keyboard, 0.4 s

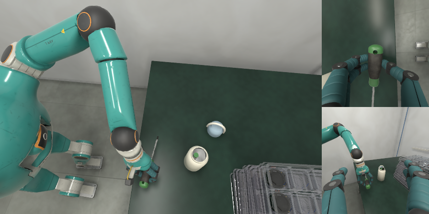R -111 436 -114, 52 7 85, 85 -12 -51, 126, tips 0 -75 146, 12 74 147, -12 74 147. L -42 700 90, 20 94 -28, -94 26 21, 25, tips 0 21 145, 12 -22 146, -12 -21 146. Camera 1537, 2 89 46, 100 -2 0

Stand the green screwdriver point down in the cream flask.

L> d8 r87 w5 k12 q4 l1 x15
